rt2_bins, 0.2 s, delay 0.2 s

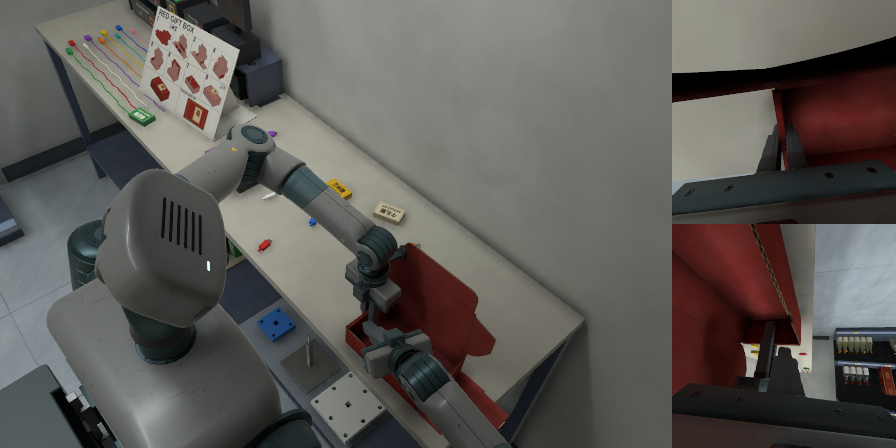R 475 59 943, 28 79 -55, -94 34 2, 0. L 529 108 865, 0 0 -100, -1 -100 0, 9. Base. Camera -39 -393 1988, 46 51 -73, 74 -67 1

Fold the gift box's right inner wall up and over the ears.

0 133 104 130 98 106 170 255 128 128 128 128 128 128 244 128 128 128
